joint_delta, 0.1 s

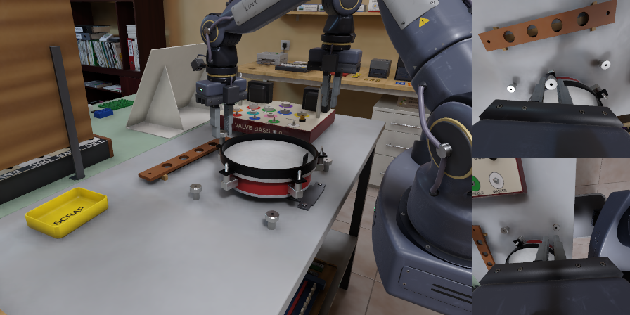R joints 2 12 23 122 -27 59 -52, 339 -154 171, -1 0 -100, -100 0 1, 9. L joints -48 63 -47 74 25 63 165, 542 11 108, 1 0 -100, -37 -93 0, 23. Torso joints 497. Base. Camera 142 644 369, 45 -79 -40, -87 -50 1

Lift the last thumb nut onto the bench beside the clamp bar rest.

R500500500500500499500501 L498501495496503506522491 B500500500
